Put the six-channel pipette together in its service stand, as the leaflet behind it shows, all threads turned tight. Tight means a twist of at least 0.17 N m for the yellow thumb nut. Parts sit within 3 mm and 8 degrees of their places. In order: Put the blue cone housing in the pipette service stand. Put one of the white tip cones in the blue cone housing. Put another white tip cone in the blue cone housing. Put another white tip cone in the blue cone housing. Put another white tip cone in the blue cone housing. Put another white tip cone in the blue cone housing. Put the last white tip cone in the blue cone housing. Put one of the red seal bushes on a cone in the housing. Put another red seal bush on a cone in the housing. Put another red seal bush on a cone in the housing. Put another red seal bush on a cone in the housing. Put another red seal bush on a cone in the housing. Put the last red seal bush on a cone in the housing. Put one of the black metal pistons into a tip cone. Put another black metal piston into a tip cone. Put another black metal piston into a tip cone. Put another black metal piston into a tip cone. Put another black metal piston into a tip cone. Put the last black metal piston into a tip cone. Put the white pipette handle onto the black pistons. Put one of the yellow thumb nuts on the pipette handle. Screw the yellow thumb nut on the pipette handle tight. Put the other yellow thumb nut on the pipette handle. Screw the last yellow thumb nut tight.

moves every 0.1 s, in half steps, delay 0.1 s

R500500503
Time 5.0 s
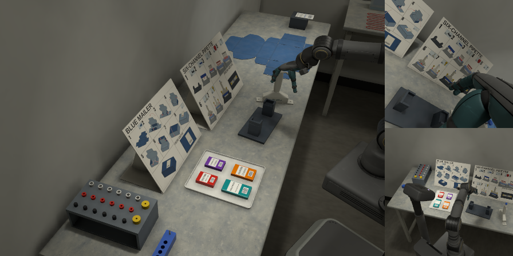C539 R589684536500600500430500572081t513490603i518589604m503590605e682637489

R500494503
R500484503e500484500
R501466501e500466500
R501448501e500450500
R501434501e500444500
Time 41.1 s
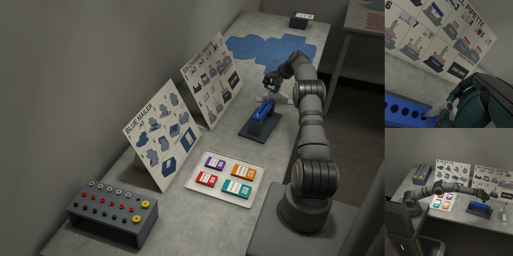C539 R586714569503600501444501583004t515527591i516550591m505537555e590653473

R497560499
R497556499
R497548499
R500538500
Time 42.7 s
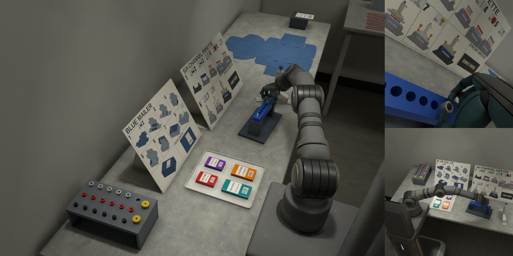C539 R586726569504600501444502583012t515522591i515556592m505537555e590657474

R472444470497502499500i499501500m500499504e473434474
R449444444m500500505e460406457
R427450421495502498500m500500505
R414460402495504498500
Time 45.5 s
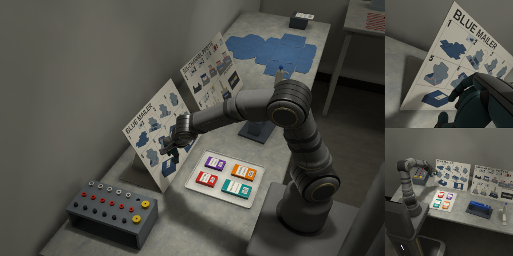C539 R482712458504600494455507589012t515522591i514557592m505537562e554620410

R384530414508502505500
R388534418507502506500
R393538421505502507500
R407544430504502505500
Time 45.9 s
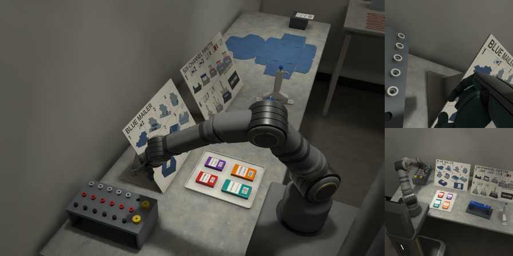C539 R466716446502600498456502590012t515522591i514557592m505537562e544627404

R427550444
R452544463501502502500
R473528480
hold
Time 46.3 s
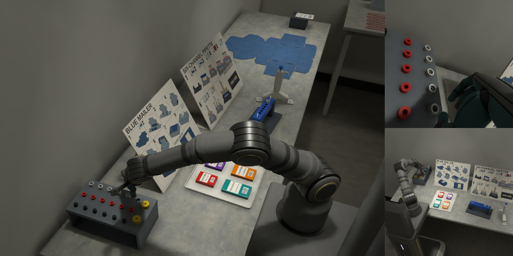C539 R454724436501600500457501590012t515522591i514557592m505537562e534638399

R497504499
hold
hold
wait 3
R501498504
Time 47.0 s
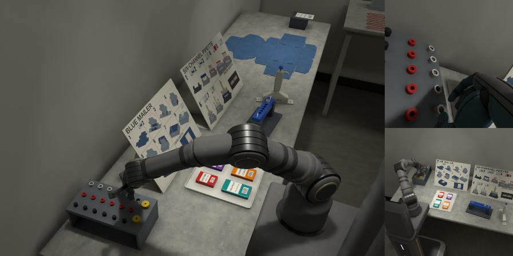C539 R454724436500600500457500590012t515522591i514557592m505537562e534639398

hold
hold
R501504502
R501510502
R501518502503500501500
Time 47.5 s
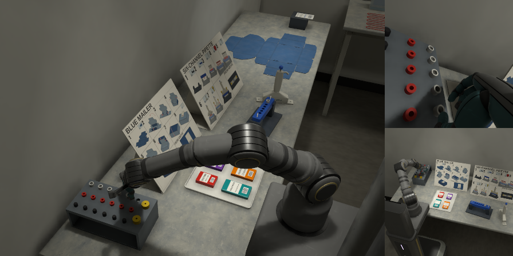C539 R454725436500600500457500590012t515522591i514557592m505537562e534639398

R501524502
R501524502
R501518502500500500500t500503500i500497500
R501510502t500505500i500495500
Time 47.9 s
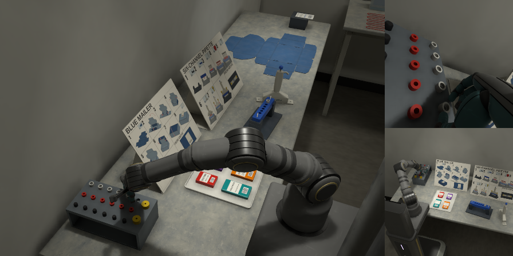C539 R454729436500600501457499590011t515523591i514556592m505537562e533641397

Ri501495500
Ri501495500
Rt500497500i501495500
Rt500498499i500499499
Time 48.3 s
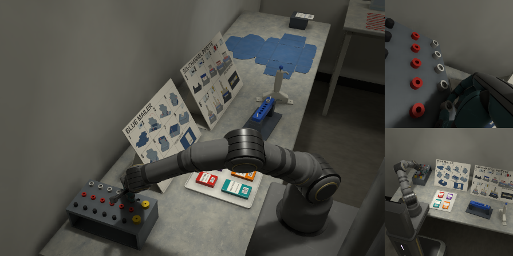C539 R454729436500600501457499590006t514525591i515551592m505537562e532641397

Rt500502498i500497498m500500499
Rt501507497i501496497m500500497
hold
Rt501507498i501494498m500500497
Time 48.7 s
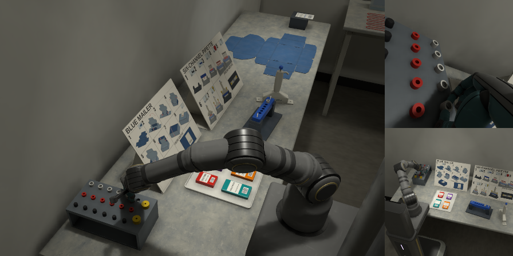C539 R454729436500600501457500590004t515526589i516550591m505537560e532641397

Rt500504499i500496499m500500497
R501482502t500502500i500498500
R501452502i500498499m500500497
R501418502
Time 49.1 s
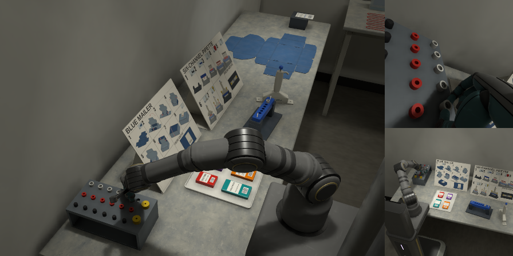C539 R454727436500600501457500590004t515526590i515550592m505537556e533640398

R501394502t501503499i501496498
R511388513498498501500
R530396529497496499500
R555414554
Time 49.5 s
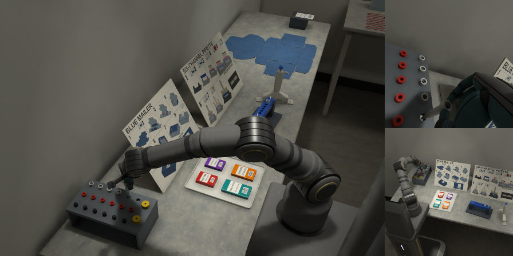C539 R455710438500600500456500590004t515526590i516550591m505537555e540632400

R575434574497494497500
R589456588495494498500t500504499
R596474596494492496500t500505498i500495498m500501499
R600486599492492497500
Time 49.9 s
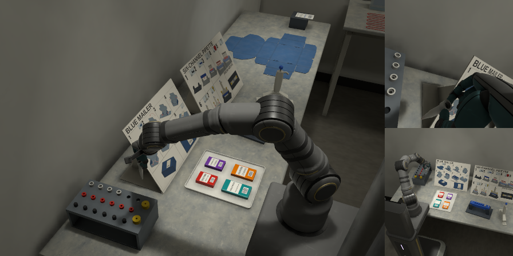C539 R466702449501600498453502588004t515526590i516550591m505537555e548624405

R602494600492492495500t501506498i501494498m500501498
R602498600492492495500t501507497i501494497
R603500602493492494500i501493497
R600500601494494496500t501508497
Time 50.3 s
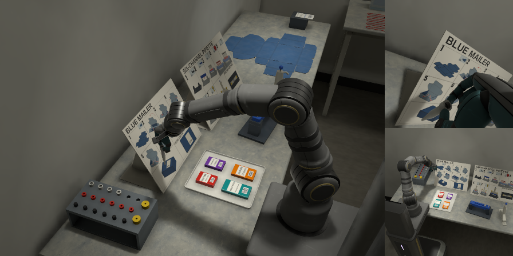C539 R484701467504600493449508586005t515527590i515549592m505538553e560617415

R600500601494494496500
R602500600494494496500
R602500600494492496500
R602500600497492497500
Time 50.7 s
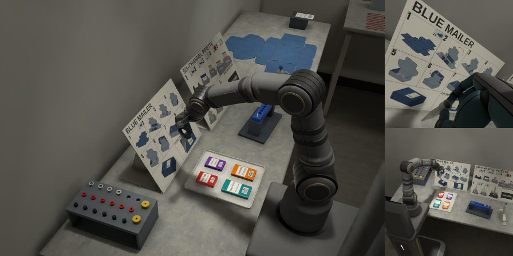C539 R501701483506599490446512583004t515527590i515550592m505538553e566616420

R602502600499492498500
R602502600499492498500
R602502600500492500500
R602502600502492499500
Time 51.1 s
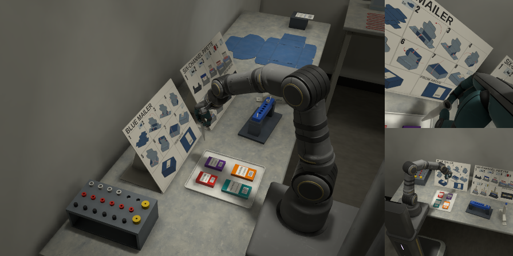C539 R517701499507599489443513581004t515527590i515550592m505538553e569616426

R602502600503492501500
R602502600505492502500
R601504598505492502500
R602504600506492504500
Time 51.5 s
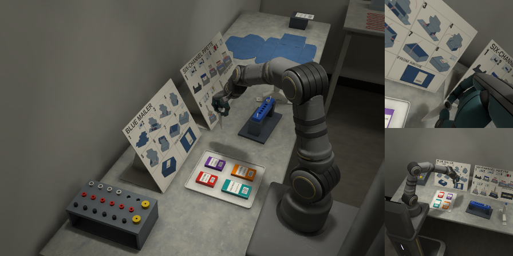C539 R534702516507599491439511579004t515527590i515550592m505538553e570618434

R601504598506492504500
R603504598508492505500
R603504598508492505500
R603504598508492505500
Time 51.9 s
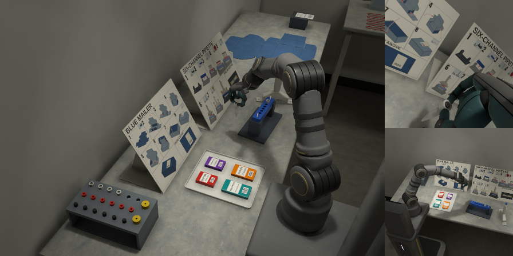C539 R550702532504600495436507576004t515527590i515550592m505538553e574622445

R603506598508492505500
R601506598509492507500t500507497i501492496
R603508598509492507500
R600510595508492505500
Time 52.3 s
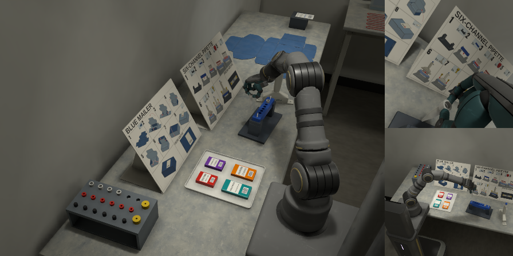C539 R567703548501600499432501573004t515527591i515549592m505538553e580631458

R596512590507494506500
R584520581506494504500
R569528568
R547528546504496500500
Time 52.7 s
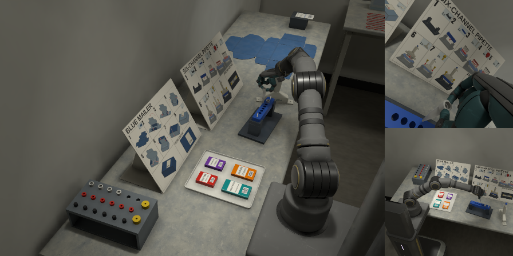C539 R581706562498600502429497571004t514527591i515549592m505538553e588646470

R526518524503498501500
hold
Rt501505498i501494497
Rt501503499i501496498
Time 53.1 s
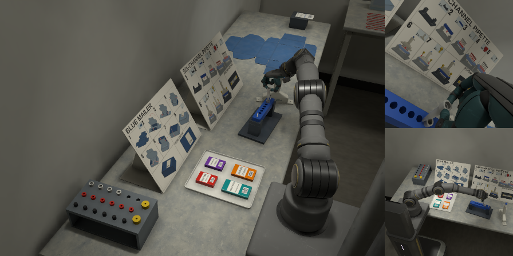C539 R584709566497600502429496570004t514527591i515549592m505538553e591652472

Rm500500501
Rm500499502
hold
hold
R495500498
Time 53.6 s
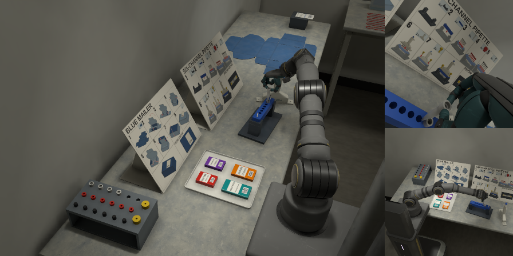C539 R584709566497600503429496570004t515527591i515549592m505537555e591652472

hold
hold
hold
hold
R501508502495500504500
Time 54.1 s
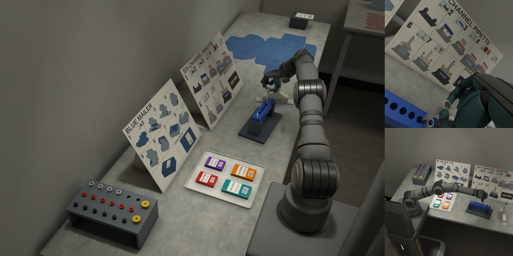C539 R584709565497600503429496570004t515527591i515549592m505537555e590652472

R501520504490500508500
R501538502
R500552500493500505500
R500560500
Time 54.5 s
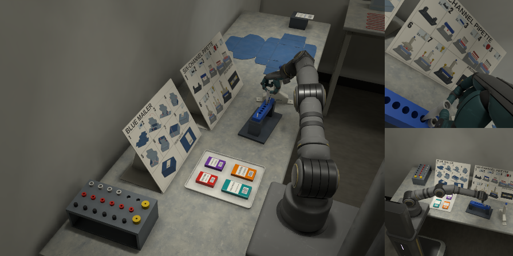C539 R584714566494600498429497570004t515527591i515549592m505537555e592658474

R500562500
R498556501
R497548499
R497536499
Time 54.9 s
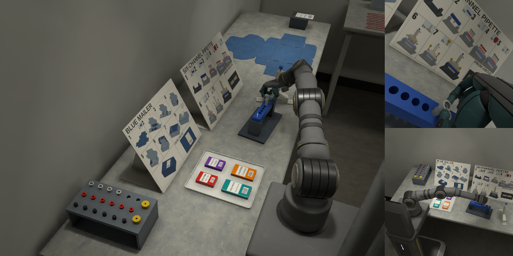C539 R584723566494600497429497570004t515527591i515549592m505537555e593662475

R497526499t500502499i500497498
Rt500501500i500499500
Rt500499500i500501500
R500502500t500499500i500501500
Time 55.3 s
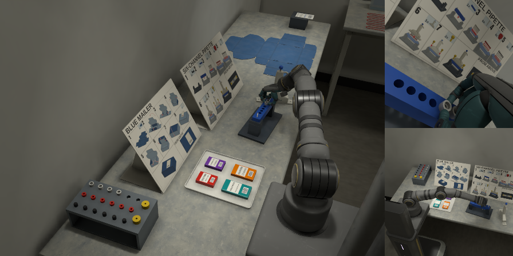C539 R584727566494600497429497570005t515526591i515550592m505537555e593663476

Rt500498500i500502500
Rt500497500i500502500
Rt500495500i500506499m500500501
Rt499497500m500500504
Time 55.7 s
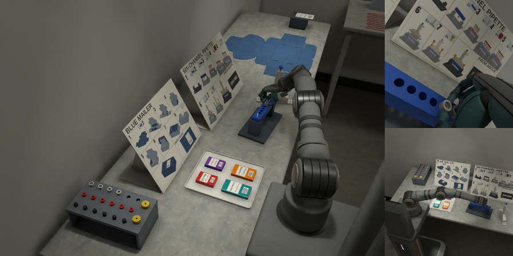C539 R584727566494600498429497570010t515522591i515553592m505537555e593663476

Rt499500500i499504500m500500505
R497488499t500501500i499501500m500500505
R497472499m500500504
R489452489
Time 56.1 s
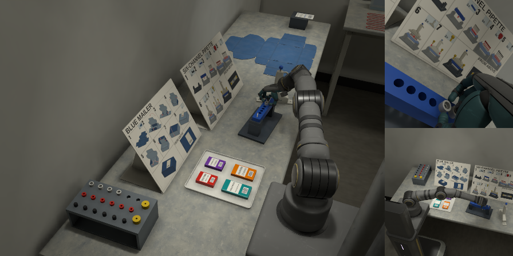C539 R584725566494600498429497570013t514522591i514557592m505537561e593663475

R475438473499502498500e470422477
R453432449499504496500
R433436425498504494500
R421446406496506495500
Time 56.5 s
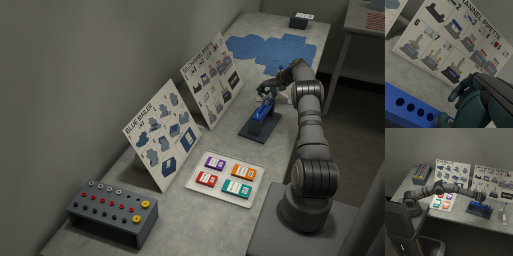C539 R578715559495600498430498571012t514522591i514557592m505537562e587647470

R415456395493506494500
R411466390493506494500
R410472387493506492500
R410476387491506493500
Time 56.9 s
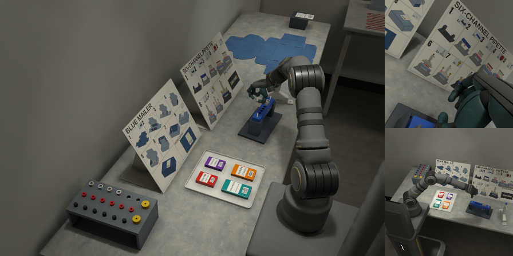C539 R565709542498600495433502574012t514522591i514557592m505537562e579629456

R410478387491506493500
R411480388491506493500
R411480388493506492500
R409482389493506494500
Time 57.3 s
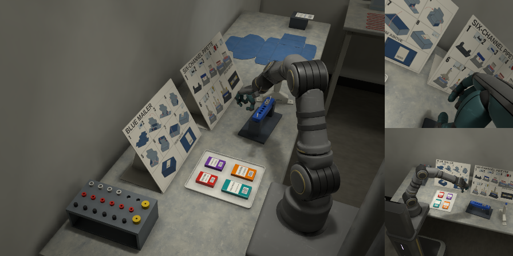C539 R550705524502600491436508576012t514522591i514557592m505537562e575620441

R409484391494508496500
R408486392494508496500
R408486392496508495500
R404488393497506497500
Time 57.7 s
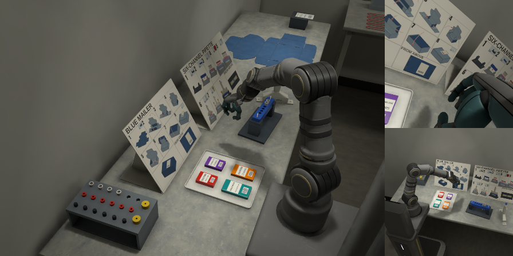C539 R536703505505599488439512579012t514522591i514557592m505537562e575615428

R405490395497508499500
R403492396497508499500
R402494398500508500500
R398496400502508499500
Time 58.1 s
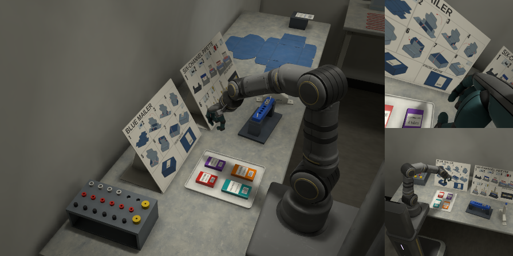C539 R520702488506599488443513581012t514522591i514557592m505537562e577613421

R396498400503508501500
R395500403503508503500
R392502406505508502500
R389508411505508502500
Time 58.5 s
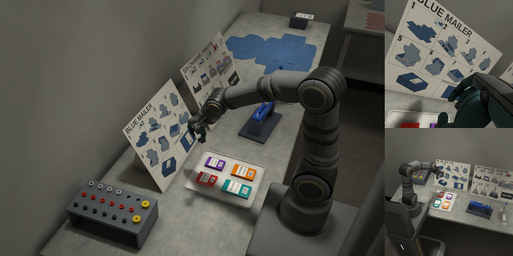C539 R503702472505599489446511583012t514522591i514557592m505537562e574613418

R385512415506508504500
R382518421506510504500
R378524426508508505500
R376530434508508505500
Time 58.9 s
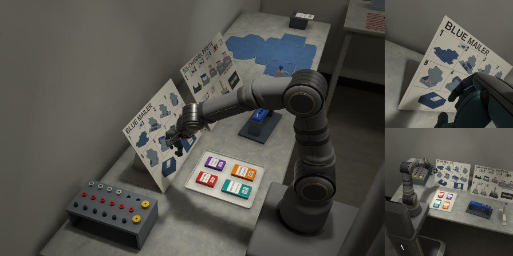C539 R485704459503600493450508586012t514522591i514557592m505537562e563616418

R376534438508508503500
R377540442508508503500
R378546444508506503500
R383552446506506504500
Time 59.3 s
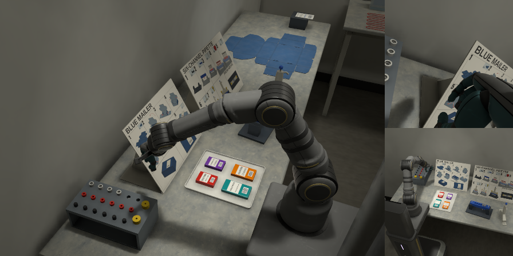C539 R464710449502600497453503588012t514522591i514557592m505537562e546625415

R391558449505506502500
R408562456
R431564464503504501500
R455554477
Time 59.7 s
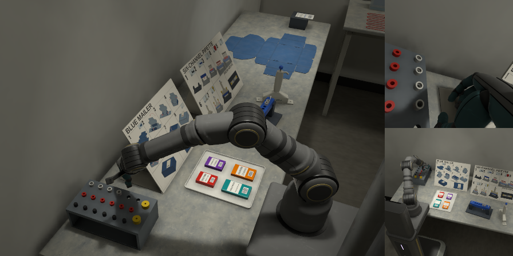C539 R448720441501600500456501590012t514522591i514557592m505537562e532638412

hold
R490514497
R498504501
hold
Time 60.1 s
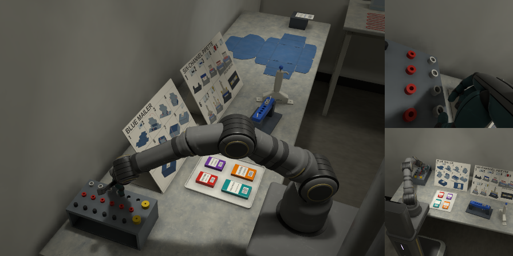C539 R445724439501600500456500590012t514522591i514557592m505537562e529643411

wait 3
R503498501
R503498503
hold
hold
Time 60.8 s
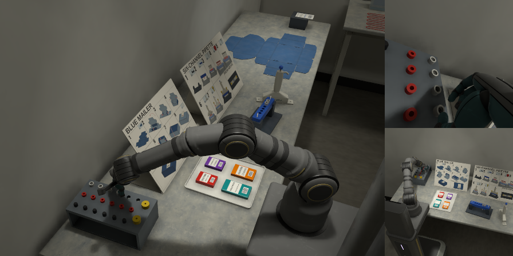C539 R446724439500600500456500590012t514522591i514557592m505537562e530642411

hold
hold
R500504500
R500510500501500502500
R500518500
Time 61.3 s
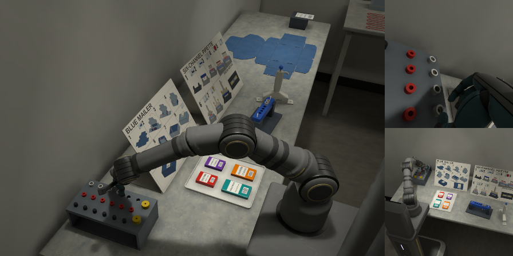C539 R446725439500600500456500590012t514522591i514557592m505537562e530643411

R500524500
R501522502
R501518502t500503500i500497500
Rt500505500i500495500
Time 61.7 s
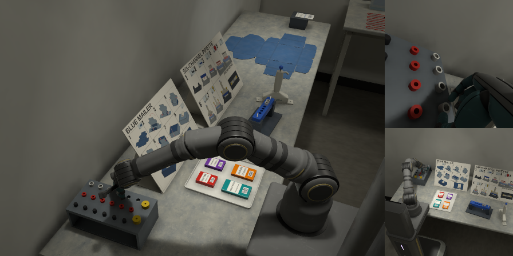C539 R446728439500600500456499590012t515522591i514556592m505537562e529644411

Ri501495500
Ri501495500
R501500502i501495500
Rt500498499i500499499
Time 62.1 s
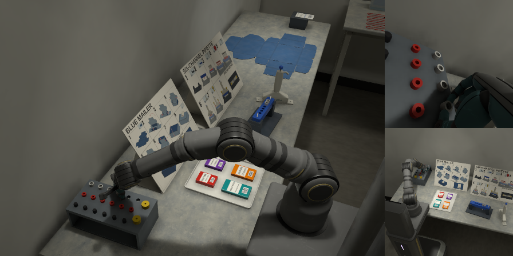C539 R446729439500600501456499590006t514526591i515551592m505537562e528644411

Rt500501498i500497498m500500499
Rt501505497i501495497m500500497
Rt501506497
Rt501507498i501494498m500500497
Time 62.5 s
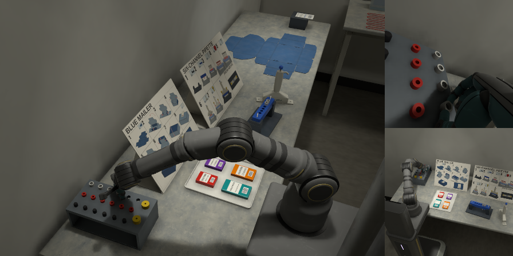C539 R446729439500600500456499590005t515526590i516550591m505537560e528645411

Rm500500497
R501482502
R501450502t500507498i501493497m500500497
R501418502
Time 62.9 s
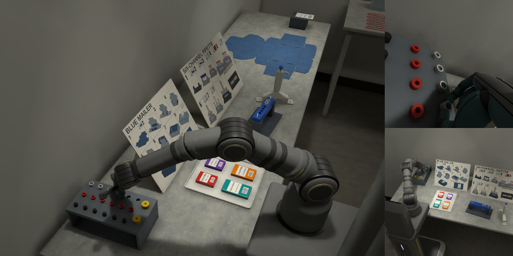C539 R446727439500600500456499590004t515527590i515550592m505537556e529643411

R503394501
R512386510m500500498
R531392527497498499500
R555408550497496497500
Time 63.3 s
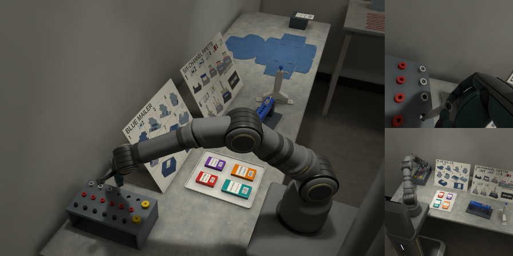C539 R447710440499600500456500590004t515527590i515550592m505537554e535635412

R578426571495494498500m500501499
R591442583495492498500
R601456590494492496500
R604466593494492496500
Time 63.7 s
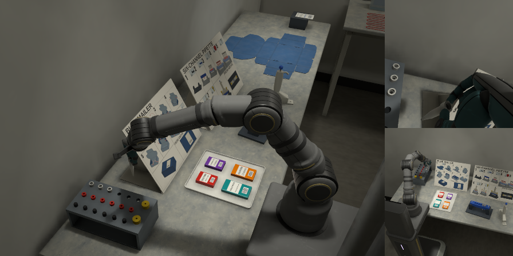C539 R460699453501600498453503588004t515527590i515550592m505538553e547624417

R606474594492492495500
R606480594492492495500
R607484596492492495500
R607486596494494496500
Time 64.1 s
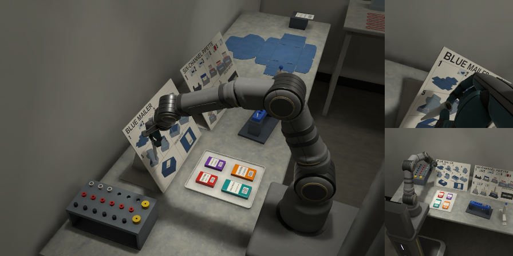C539 R478695468504600493449508585004t515527590i515550592m505538553e559618421

R607490596494494496500
R607494596494494496500
R607496596494492496500
R607500596497492497500
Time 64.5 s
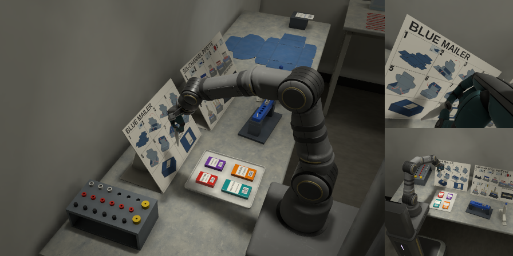C539 R495694484506599490446512583004t515527590i515550592m505538553e567616424

R607500596499492498500
R606502594499492498500
R607502596500492500500
R607504596502492499500
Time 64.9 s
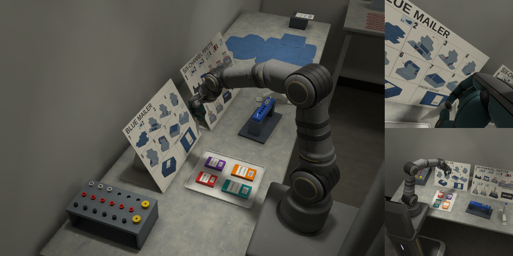C539 R512694499507599489442513581004t515527590i515550592m505538553e571616427

R607506596503492501500
R608508594504492500500
R608510594505492502500
R608510594506492504500
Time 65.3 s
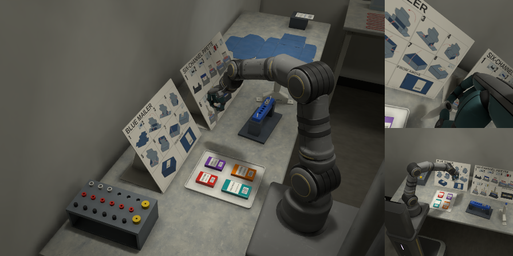C539 R529696515507599491439511578004t515527590i515550592m505538553e574617434

R608510594506492504500
R608512594508492505500
R608512594508492505500
R608514594508492505500
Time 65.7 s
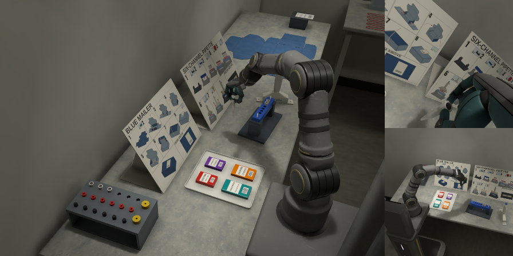C539 R547697530504600495435506576004t515527590i515550592m505538553e578620443

R606516594508492505500
R608518592509492507500i502492496
R608520592509492507500
R604522589508492505500
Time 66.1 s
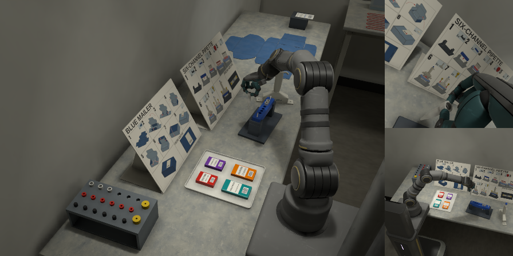C539 R564700546500600499432501573004t515527591i516550592m505538553e584628455

R599526586506494504500
R586532574506494504500
R570542559
R547538540503496501500
